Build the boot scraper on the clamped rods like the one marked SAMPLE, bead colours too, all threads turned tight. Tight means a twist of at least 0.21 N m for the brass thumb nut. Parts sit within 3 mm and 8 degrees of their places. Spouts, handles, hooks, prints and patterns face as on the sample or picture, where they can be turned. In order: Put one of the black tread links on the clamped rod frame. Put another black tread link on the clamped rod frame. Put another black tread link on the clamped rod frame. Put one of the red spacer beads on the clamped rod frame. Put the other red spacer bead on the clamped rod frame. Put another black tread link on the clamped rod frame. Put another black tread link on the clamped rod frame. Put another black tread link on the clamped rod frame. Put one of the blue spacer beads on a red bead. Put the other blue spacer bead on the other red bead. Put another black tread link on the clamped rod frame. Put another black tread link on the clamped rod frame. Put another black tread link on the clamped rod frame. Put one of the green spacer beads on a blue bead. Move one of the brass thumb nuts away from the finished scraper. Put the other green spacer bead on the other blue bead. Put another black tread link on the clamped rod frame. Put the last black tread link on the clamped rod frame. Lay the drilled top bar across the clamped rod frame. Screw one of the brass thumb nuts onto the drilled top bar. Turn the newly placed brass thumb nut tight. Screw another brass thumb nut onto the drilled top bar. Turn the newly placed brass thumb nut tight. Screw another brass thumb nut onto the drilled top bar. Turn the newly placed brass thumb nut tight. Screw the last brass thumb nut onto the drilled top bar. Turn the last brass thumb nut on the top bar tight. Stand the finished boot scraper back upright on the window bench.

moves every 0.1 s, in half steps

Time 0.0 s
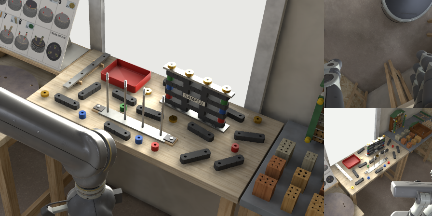C539 R476735418500600500469500595152t500408676i530590678m500590678r470590678e384634435

hold
R500496500
R500486500e500488500
R500474500e500472500
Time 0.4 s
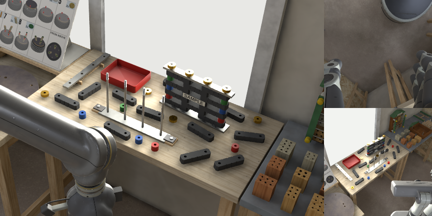C539 R476733418500600500469500595152t500408676i530590678m500590678r470590678e384634436

R500464500e500462500
R500456500e499460502
R500448500e497458503
R500454500e498458501
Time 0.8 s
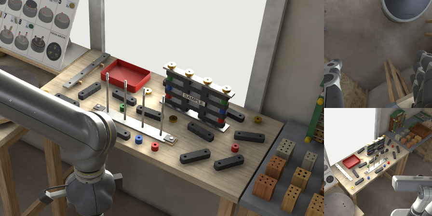C539 R476722418500600500469500595152t500408676i530590678m500590678r470590678e384625436

R500460500e501460498
R500462500e501460498
R500460500e500460500
R500460500e500460500
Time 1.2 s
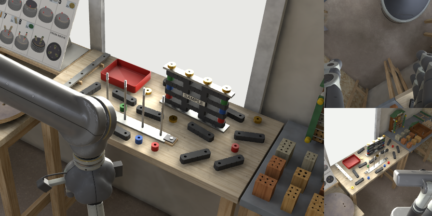C539 R476714418500600500469500595152t500408676i530590678m500590678r470590678e384616436

R500460500e500460500
R500460500e500460500
R500462500e500460500
R500462500e500460500
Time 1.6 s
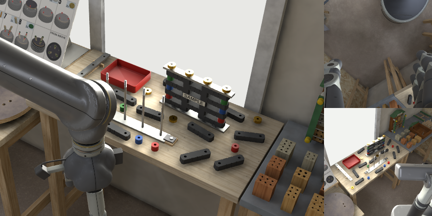C539 R476705418500600500469500595152t500408676i530590678m500590678r470590678e384607436

R500460500e500460500
R500458500e500460500
R500462500e500460500
R500470500e501462496
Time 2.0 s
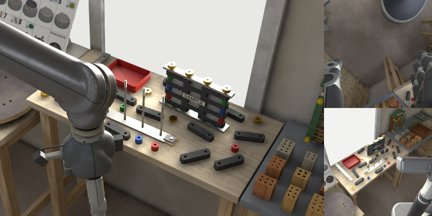C539 R476696418500600500469500595152t500408676i530590678m500590678r470590678e384598436

R500482500e501472496
Re501488498
hold
hold
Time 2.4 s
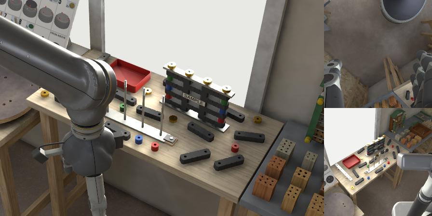C539 R476695418500600500469500595152t500408676i530590678m500590678r470590678e384594435

hold
hold
B501500498
B505500489
B511500473
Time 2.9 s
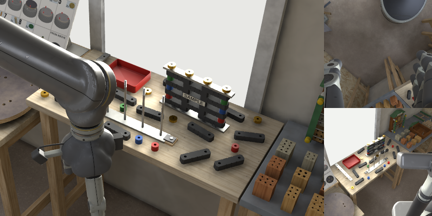C539 R476695415500600500471500596152t500408676i530590678m500590678r470590678e385594435

R501500498 B517499457
B522499444
B526499438
R500500498 B527498435
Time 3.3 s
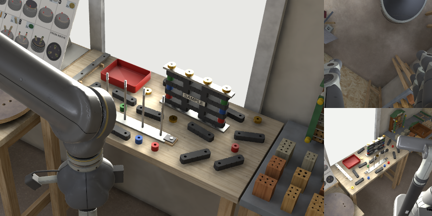C539 R478695395500600500489500599152t500408676i530590678m500590678r470590678e390594431

B526498434
B524499442
B520499453
R500500504 B514499465
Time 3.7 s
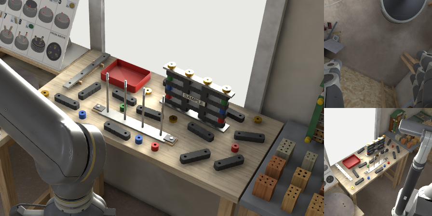C539 R475695376500600500506500600152t500408676i530590678m500590678r470590678e395594426

B507500481
R498498502 B505500498
B512500511
R504500504 B524500523
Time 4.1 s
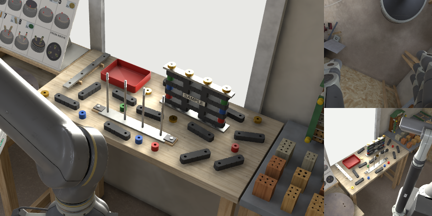C539 R479694376501600500506500600152t500408676i530590678m500590678r470590678e399594425

B536501534
B546502543
B554502548
R502500502 B559502552
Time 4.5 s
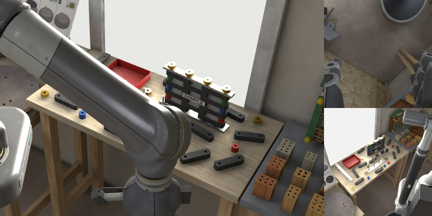C539 R511695391500600500492500600152t500408676i530590678m500590678r470590678e422594429

B561503555
R502500502 B561503555
B558503551
B551502546
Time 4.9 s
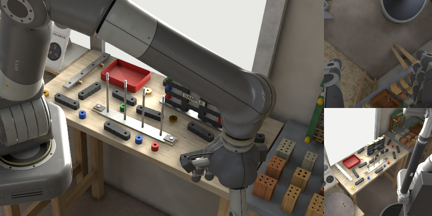C539 R547695417500600500475500597152t500408676i530590678m500590678r470590678e453594439

B543502538
B532501528
R496498499 B520501517
R495498495 B508500508
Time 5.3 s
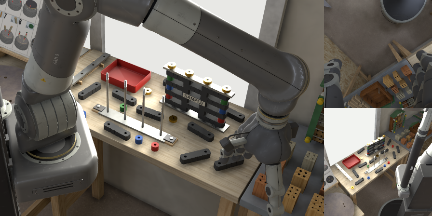C539 R563695431500600500468500595152t500408676i530590678m500590678r470590678e470594446

B501500508
B499500517
R501498504 B500500530
B501500543
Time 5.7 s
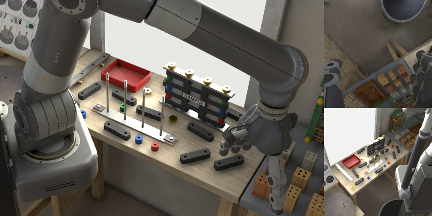C539 R564695439500600500462500592152t500408676i530590678m500590678r470590678e471594448

B500500553
B500500561
B500500568
R501500503 B500500572
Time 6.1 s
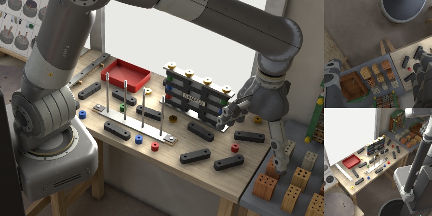C539 R567695466500600500445500583152t500408676i530590678m500590678r470590678e473594456

B500500574
B500500574
B500500571
B500500566
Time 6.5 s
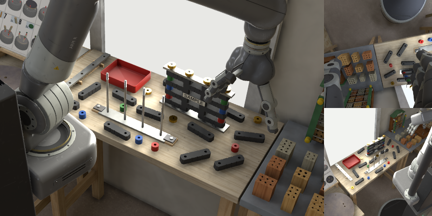C539 R563695497500600500427500569152t500408676i530590678m500590678r470590678e474594466

B500500559
R499500499 B500500550
B500500539
R500500497 B500500528
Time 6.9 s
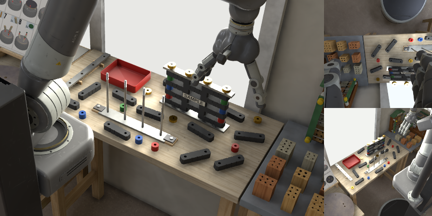C539 R557695515500600500418500558152t500408676i530590678m500590678r470590678e473594473

B500500515
R502500496
hold
hold
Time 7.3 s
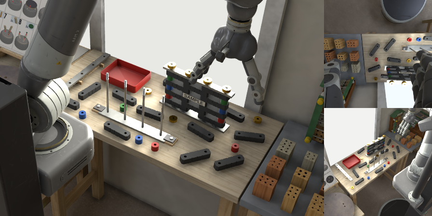C539 R557695517500600500417500556152t500408676i530590678m500590678r470590678e473594474

hold
R513524518500518500500t500503500i500497500m500497500r500497500
R529548536498538501500t500511500i500489500m500489500r500489500
R539566546497554502500t500511500i500488500m500488500r500488500
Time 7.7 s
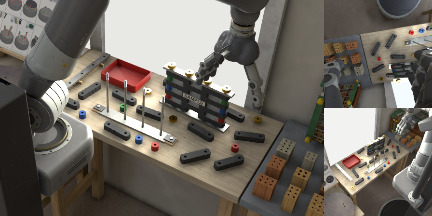C539 R561702522499600499430500571144t500415677i530582679m500582679r470582679e480597475

R540574548498568501500t500510499i500489499m500489499r500489499
R536572546498578501500t500508499i500490499m500490499r500490499
R535566544500580503500t500507500i500496500m500496500r500496500
R534562542501580502500t500506500i500495500m500495500r500495500
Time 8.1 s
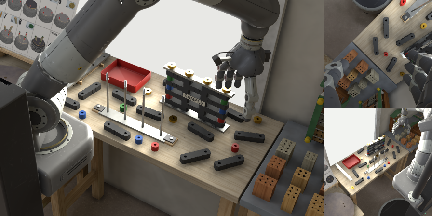C539 R569717532495600499482500598125t500424676i530572678m500572678r470572678e495606482

R533560538501582502500t500503500i500499500m500499500r500499500
R530558538501582502500t500501501i500495500m500495500r500495500
R530558538501580502500t500499499i500497500m500497500r500497500
R530558538501580502500t500503499i500498500m500498500r500498500e536540528
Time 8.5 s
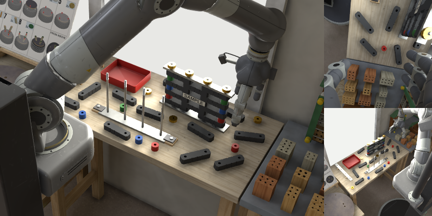C539 R576731540494600502544501590119t500426676i530568678m500568678r470568678e505615490

R530558535503580500500t500506500i500497500m500497500r500497500
R530558535504580502500t500515501i500492501m500492501r500492501
R530560538504582502500t500501500i500499500m500499500r500499500
R533564542504582499500i500503500m500503500r500503500
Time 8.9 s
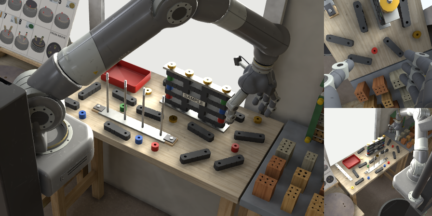C539 R583744549494600508588501547107t500434677i530564678m500564678r470564678e512625498

R536568543504580499500t500495499
R536572543504574499500
R533572542505566496500i500501500m500501500r500501500
R526562533502546496500
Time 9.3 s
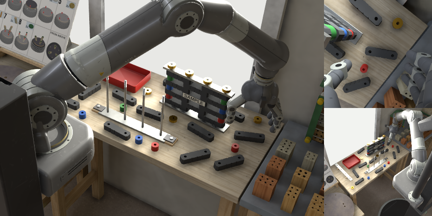C539 R590760558500599511600501495114t500430676i530568678m500568678r470568678e518637508

R518548521503526498500
R510528510503514498500
hold
hold
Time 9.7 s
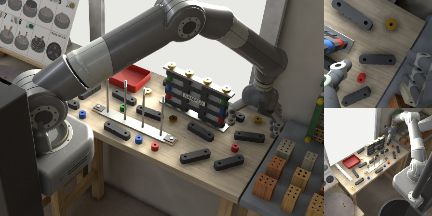C539 R592765560501599512599500486115t500430676i530568678m500568678r470568678e519642511

hold
hold
R501516502500498500500
R501534502
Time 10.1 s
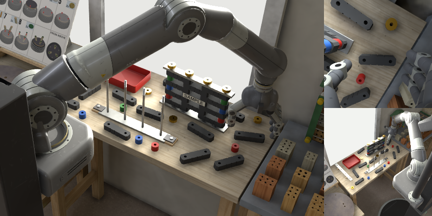C539 R592768560501599512599500487115t500430676i530568678m500568678r470568678e520642511

R501542502
R500536500
R499526498
R499518498
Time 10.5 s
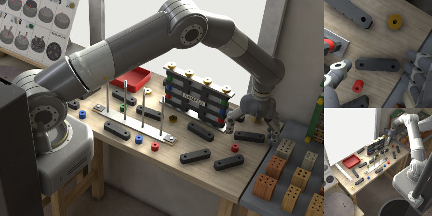C539 R592775560501599512599500487115t500430676i530568678m500568678r470568678e522647512

hold
R500502500
R500500500
hold
Rt500505500i500496500m500496500r500496500
Rt500511500i500489500m500489500r500489500
